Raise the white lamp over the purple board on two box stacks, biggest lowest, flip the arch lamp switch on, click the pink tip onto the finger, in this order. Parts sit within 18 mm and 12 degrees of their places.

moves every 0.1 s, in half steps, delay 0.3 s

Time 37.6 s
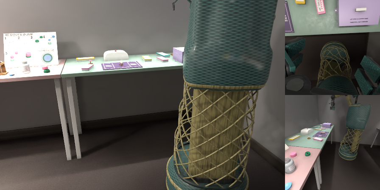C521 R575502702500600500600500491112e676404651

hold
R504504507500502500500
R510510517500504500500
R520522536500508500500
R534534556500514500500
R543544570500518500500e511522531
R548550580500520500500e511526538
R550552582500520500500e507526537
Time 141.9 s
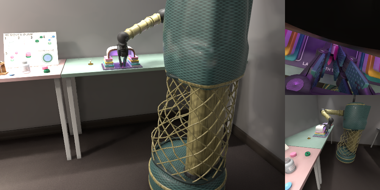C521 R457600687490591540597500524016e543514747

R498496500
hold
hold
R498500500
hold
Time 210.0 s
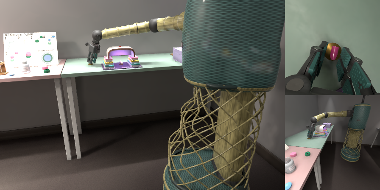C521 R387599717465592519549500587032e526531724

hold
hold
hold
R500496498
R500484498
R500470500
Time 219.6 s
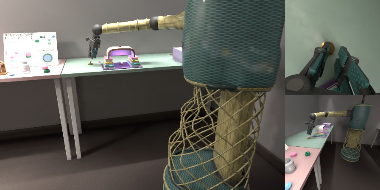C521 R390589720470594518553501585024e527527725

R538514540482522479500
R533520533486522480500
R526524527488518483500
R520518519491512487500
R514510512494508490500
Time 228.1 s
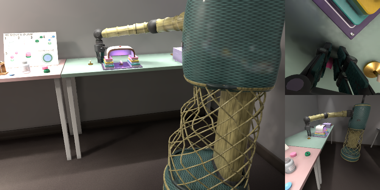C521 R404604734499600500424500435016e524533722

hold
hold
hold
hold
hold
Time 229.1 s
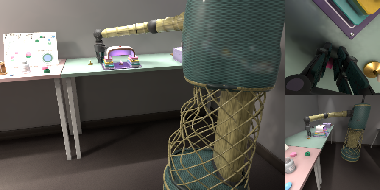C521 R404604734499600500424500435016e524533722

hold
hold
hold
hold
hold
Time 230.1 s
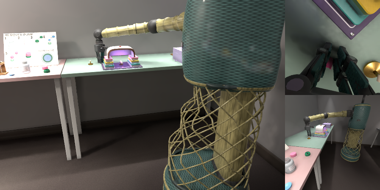C521 R404604734499600500424500435016e524533722

hold
hold
hold
hold
hold
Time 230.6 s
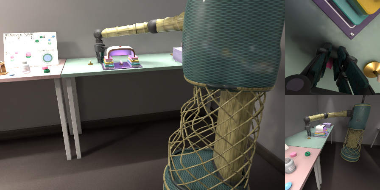C521 R404604734499600500424500435016e524533722

hold
hold
hold
hold
hold
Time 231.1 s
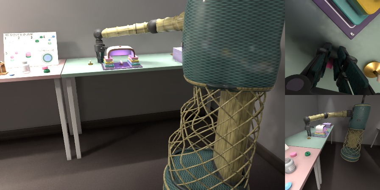C521 R404604734499600500424500435016e524533722

hold
hold
hold
hold
hold
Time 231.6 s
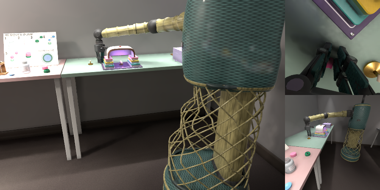C521 R404604734499600500424500435016e524533722

hold
hold
hold
hold
hold
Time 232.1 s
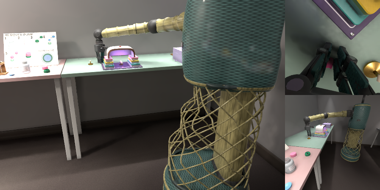C521 R404604734499600500424500435016e524533722

hold
hold
hold
hold
hold
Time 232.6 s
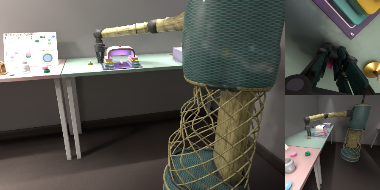C521 R404604734499600500424500435016e524533722

hold
R500498500500500500496
hold
hold
hold
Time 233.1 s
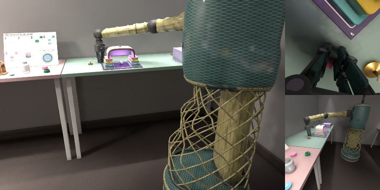C521 R404604734499600500424499435016e524533722

R500492498
R500478498
R500466498
R500462498
R500472498
R500486498
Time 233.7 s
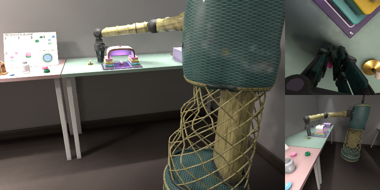C521 R404601734499600500424499435014e524532722

hold
hold
hold
R499496494502496499500
R497492489505492495500
R492488482509486488500
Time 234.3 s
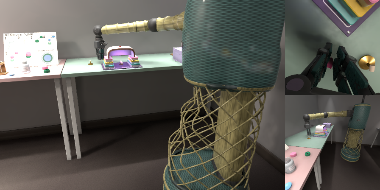C521 R404597734499600500424499435014e524530723

R489486477513480482500
R486482472515476479500
R485480468515474479500
R486482466515474479500
R487484468516474477500e451498465
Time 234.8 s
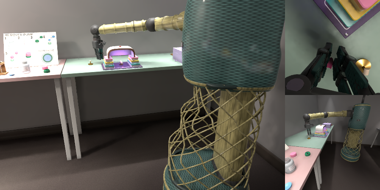C521 R403595731507600506432510427014e519529720

R485484470516474477500
R485484468516474477500
R485484468516474477500
R485484468516474477500
R483486467513474479500
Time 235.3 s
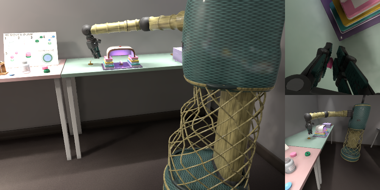C521 R399591722523594524456533416014e506527711

R484488465513474479500e461476464
R485488468515474479500e456458460
R483486467516474477500e457450457
R484488465515474479500
R483492467515474479500
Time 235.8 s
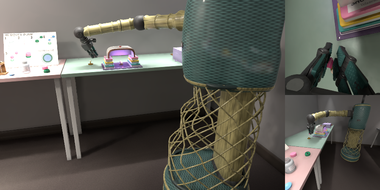C521 R395588714533583544487551415014e494523701

R483490469515474479500
R485492468516474477500
R482492465515474479500
R482492465513474479500
R483494467514474477500
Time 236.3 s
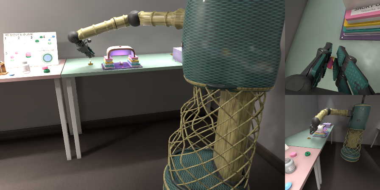C521 R390585705535568565519563424014e484516690

R483494467515474479500
R484496465515474479500e458422426
R482496465515474479500
R480488464518474478500
R482494463516474477500
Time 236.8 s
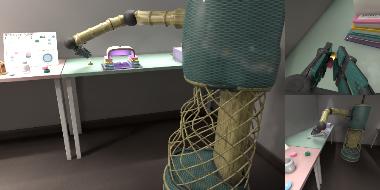C521 R385584696529550581550565442014e478515681

R483500469513474479500
R481500467513474479500
R482496463513474479500
R482496463513474479500
R481496467515474479500
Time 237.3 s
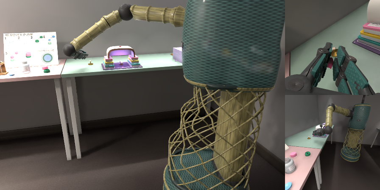C521 R381584687515532593574559467014e470504666

R481498467515474479500
R482500465515474479500
R482502465516474477500
R483508467514474477500
R483512467513474479500
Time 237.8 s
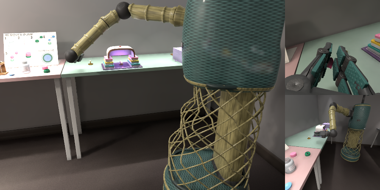C521 R375583677496517598589545496014e467501658

R485516470515474479500
R484520471515474479500
R486522474513474479500
R488524474513474479500
R489528477513476481500
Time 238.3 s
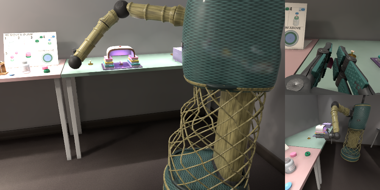C521 R371585669476507597594526521014e464500650

R490532481513480482500e495512488
R493538488507488489500e495524495
R497544495
R500536498
R500522498
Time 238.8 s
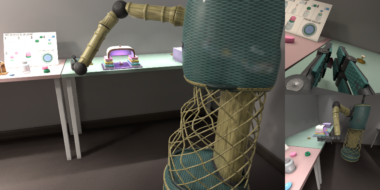C521 R367593662453501588588501547014e463501645

R503512495
R506508493
R506508491
R506508491
R504506493
